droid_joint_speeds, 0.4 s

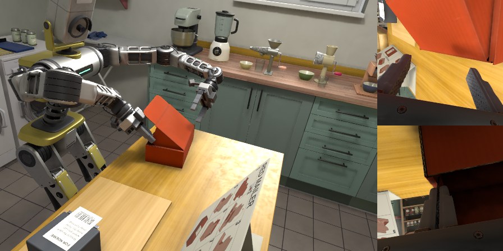R joints 112 31 -121 134 -142 76 112, 442 -90 99, 77 6 -64, -9 100 -2, 1. L joints 95 31 -102 54 -27 77 -3, 556 104 144, -15 -79 -59, 19 56 -81, 80. Torso joints 380. Base. Camera 773 -940 648, -20 86 -47, 96 28 10

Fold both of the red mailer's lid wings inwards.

[0.02, 0.02, 0.02, 0.01, 0.04, -0.02, -0.02, 0.84, -0.27, -0.49, 0.08, -0.45, 0.03, -0.05, -0.13, 0.28, 0.000, 0.000, 0.000, 0.000]
